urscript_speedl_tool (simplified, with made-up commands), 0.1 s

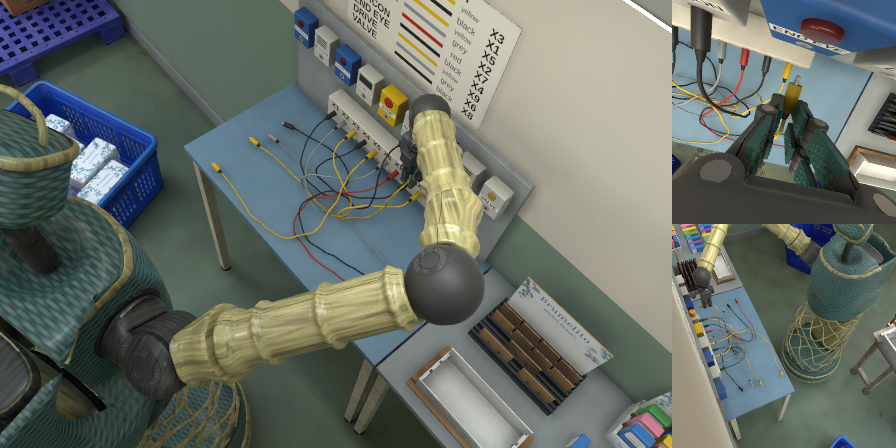R 258 1152 791, 4 100 2, 65 -1 -76, 13. Base. Camera 2272, 5 87 49, 100 -6 0

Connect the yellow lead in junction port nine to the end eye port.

speedl(in_tool([0.056, -0.014, 0.000, 0.00, 0.00, 0.00]), a=5)
rq_move(255)
set_base([0.000, 0.000, 0.00])
